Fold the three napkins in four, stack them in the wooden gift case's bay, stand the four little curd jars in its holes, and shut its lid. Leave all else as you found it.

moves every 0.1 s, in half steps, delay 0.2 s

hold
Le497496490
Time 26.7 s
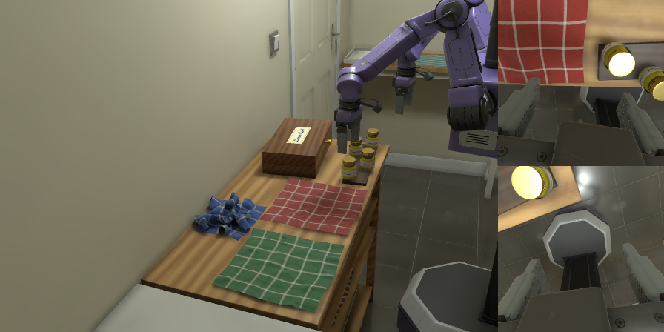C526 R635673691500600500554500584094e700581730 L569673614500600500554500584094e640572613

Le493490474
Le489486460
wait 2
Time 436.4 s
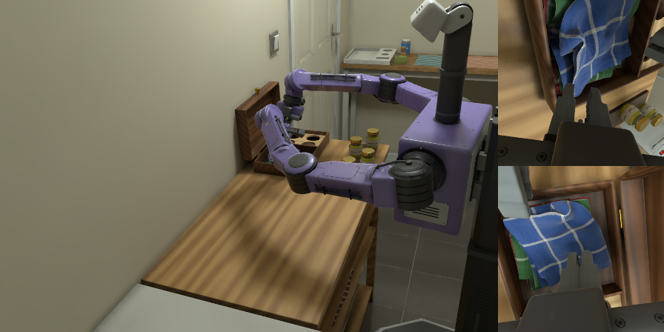C526 R518687670471594483410479537004e617643670 L523692647533583545549444567017e526657541

hold
R504496507501502497505 L499496489497502504500
R508490514503502494511 L499488478497506506504
R515484526506502490500 L499478462495510512500
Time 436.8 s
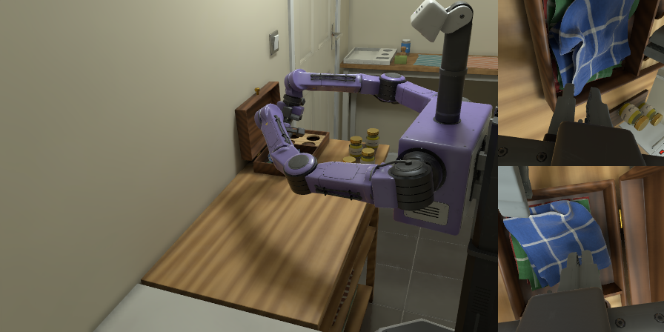C526 R518687670471594483409479537004e617643670 L524692647533583545549445567017e526657541

R519478535507500487510 L501470449494514515505
R523472546509502484500 L501466436493518520500
R527468553511502483508 L503462427491520521504e472478449
R530470559511502483500 L502460421490522524500e473476447
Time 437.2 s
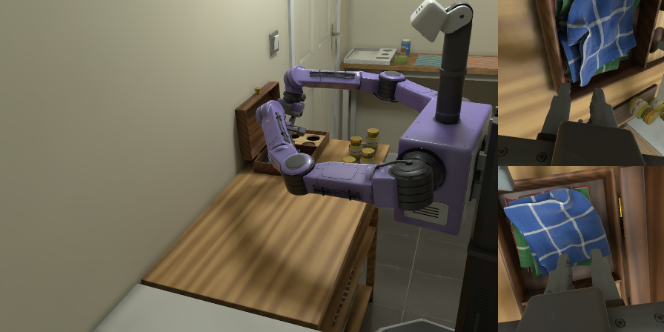C526 R520684675477596487409484537025e615640669 L523688640529587540557451565026e522655536

R534470561509502484506 L502460417489522525503e474472446
R535476563509500484500 L503462414489522525500e476472449
R537478562508500486506 L503466414489522525504
R537484562507500487500 L502472412489522525500
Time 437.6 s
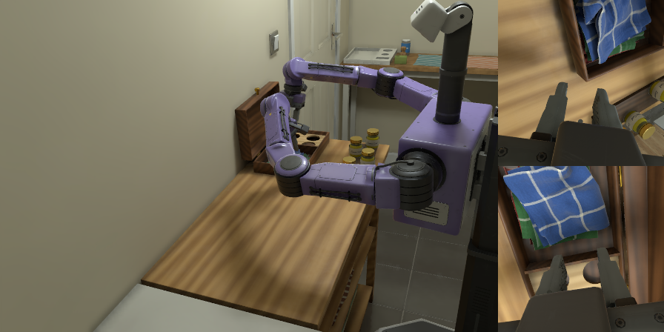C526 R525679685486599492408490537039e613637668 L524682627521592533570462560033e518651527

R537488562506502490505 L502476409489522525504
R537490562506502490500 L502480409489522525500e485476440
R539492563506502490505 L502480409489524525504e488478441
R540492565506500490500 L502480409489524525500e490478441
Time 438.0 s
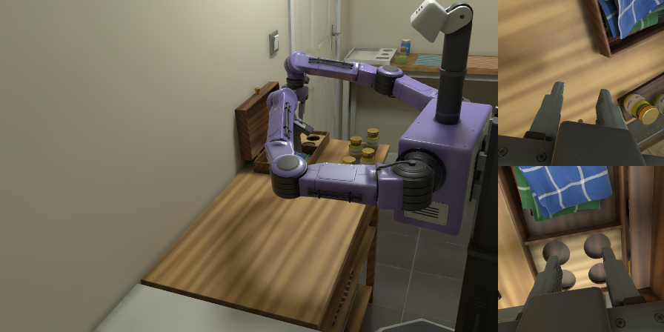C526 R530677693492600495407494537050e613635667 L524679615513595527580474554041e515647520

R539494563507500492505 L502480409489522525504e493474442
R538494561505500493500 L503482414488520523500e495476441
R535494556505502493500 L504484420488520520500e497480445
R528494546503502494500 L503486435491516516500e499482457
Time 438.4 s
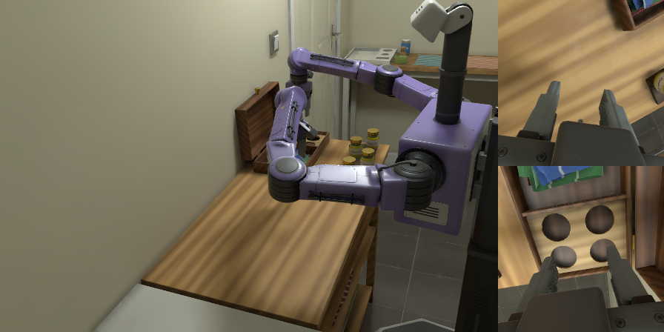C526 R537676704497600498407498537060e612635666 L524675599501598520589490544049e513643508

R522496536 L501490449492514514500e499490466
R514498522503500496500 L500492468e500492479
R507500512502500499503 Le501496493
R503500505502500499500
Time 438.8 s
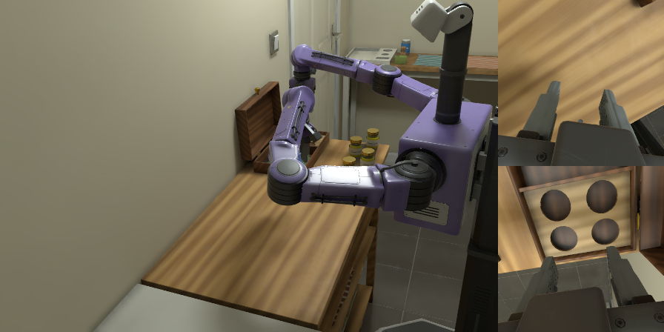C526 R541675711500600499408500538060e610634665 L524673590494598516593499537049e513641502

hold
hold
L500500500
hold
hold
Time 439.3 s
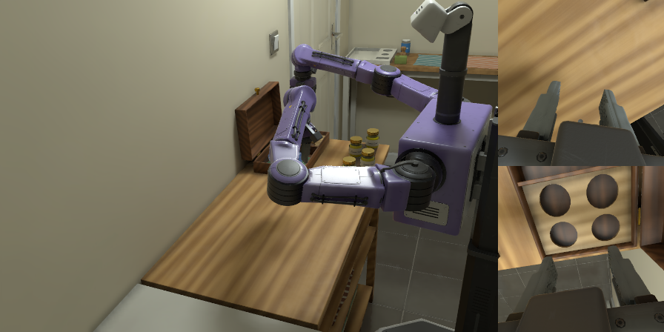C526 R542676711501600500408500538063e610634665 L524673590494599516593500536049e513641501

R508500493
R518500483
R533500473 L500500500
R548498462e585504547
R558500452
